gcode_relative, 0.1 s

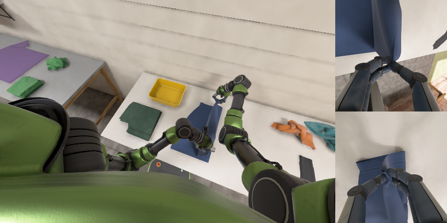R 669 -268 930, -1 -11 -99, -25 -96 11, 0, tips 0 -16 143, 12 0 145, -12 1 145. L 258 -171 1013, -5 -41 -91, -22 -88 41, 0, tips 0 5 144, 12 -8 146, -12 -7 146. Base. Camera 97 14 1665, 47 11 -88, 22 -97 0

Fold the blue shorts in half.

T1 G91 G1 X-0.5 Y-3.8 Z2.9 A-0.4 B0.1 C0.3 S0.0
T2 G91 G1 X-0.4 Y-7.6 Z4.5 A-2.2 B0.5 C0.2 S0.0
